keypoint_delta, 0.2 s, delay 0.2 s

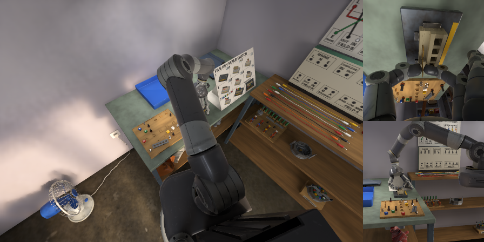R 92 775 653, -17 95 -27, 65 -10 -75, 3, tips 0 -15 157, 30 100 175, 0 10 160, -30 95 176. Camera 830, 0 82 57, 100 0 0

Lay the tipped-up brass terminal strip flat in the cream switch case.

R477489481546512543551510536t500500501i500523484m500502500r500526484
